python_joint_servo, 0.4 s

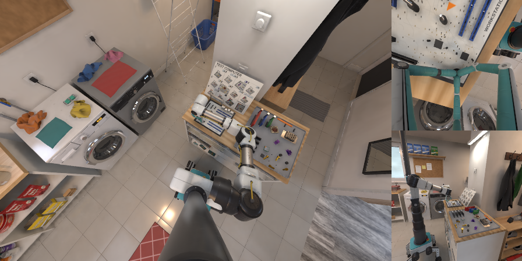R joints 69 0 -87 84 67 -90 -75, 523 171 7, 1 0 -100, -93 36 -1, 3, tips 0 -8 166, 7 4 167, -7 4 167. Torso joints 420. Base. Camera 36 17 1060, 34 13 -93, 37 -93 0
arm.servo_j([1.200, -0.002, -1.521, 1.462, 1.175, -1.577, -1.317])
arm.gripper.move(0.003)
arm.move_thumb(0.000, -0.008, 0.166)
arm.move_index(0.007, 0.004, 0.167)
arm.move_middle(-0.007, 0.004, 0.167)
torso.move(0.420)
base.move(0.000, 0.000, 0.000)

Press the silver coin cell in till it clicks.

arm.servo_j([1.188, -0.011, -1.532, 1.437, 1.169, -1.561, -1.328])
arm.gripper.move(0.005)
arm.move_thumb(0.000, -0.009, 0.169)
arm.move_index(0.008, 0.004, 0.168)
